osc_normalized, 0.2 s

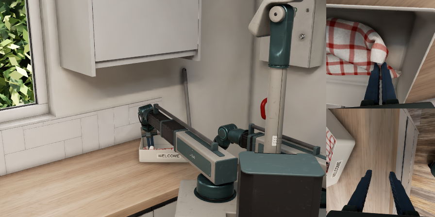R 479 200 966, 40 35 -85, -65 -54 -53, 40. L 718 494 939, 29 -5 -96, -21 97 -11, 4. Camera -1239 206 1742, 95 11 -28, 11 -99 0

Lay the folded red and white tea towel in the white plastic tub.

[0.000, 0.000, 0.000, 0.000, 0.000, 0.000, 0.00, -0.008, -0.001, 0.000, 0.097, 0.022, 0.009, 0.93]
